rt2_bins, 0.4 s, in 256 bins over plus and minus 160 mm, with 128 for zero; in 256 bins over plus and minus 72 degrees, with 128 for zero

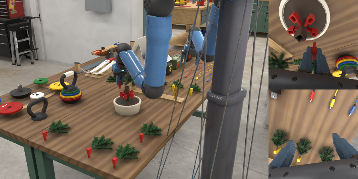R 495 -496 160, 13 0 -99, -67 -74 -9, 94. L 489 114 174, 35 -11 -93, 36 93 3, 13. Base. Camera -724 1010 763, 71 -59 -39, -64 -77 -1

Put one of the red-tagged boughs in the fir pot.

0 128 128 128 128 128 128 0 128 104 122 127 131 132 254 128 128 128
